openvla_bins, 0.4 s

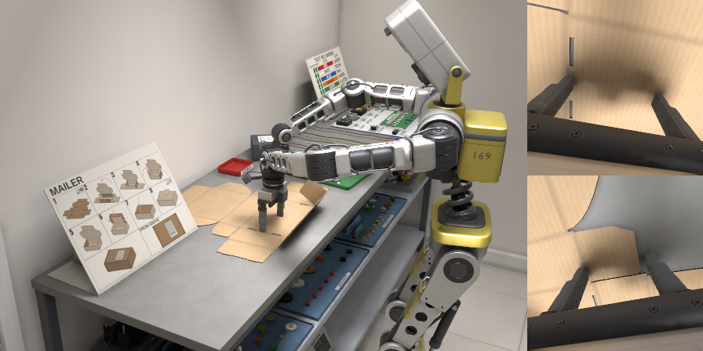R 31 48 2056, -16 91 38, 43 -28 86, 80. L 26 142 1835, -2 92 39, 47 -34 82, 110. Base. Camera 1699, 0 -92 -38

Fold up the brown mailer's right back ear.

124 126 117 128 127 127 185 128 128 128 128 128 128 255 128 128 128
